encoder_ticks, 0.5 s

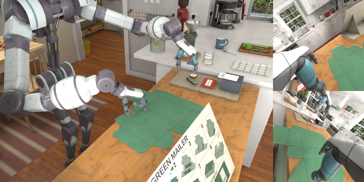R joints 40 38 -31 104 53 -63 -9, 695 -161 63, 12 6 -99, 72 68 13, 46, tips 21 13 153, 22 105 155, 8 54 92. L joints 70 37 -53 89 45 -70 34, 843 177 190, 6 -4 -100, -99 15 -6, 50, tips 22 -10 153, 22 -106 154, 9 -54 93. Torso joints 552. Base. Camera 1133 -930 725, -42 74 -52, 88 48 -2
2502,2482,1690,3233,2649,1330,1944,46,21,13,153,22,105,155,8,54,92,2848,2475,1443,3064,2559,1255,2430,50,22,-10,153,22,-106,154,9,-54,93,552,0,0,2048

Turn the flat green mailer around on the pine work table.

2412,2516,1763,3301,2535,1364,2101,51,21,9,153,22,107,155,8,55,93,2838,2369,1420,2892,2464,1479,2383,51,22,-9,153,22,-107,154,9,-55,93,552,0,0,2048
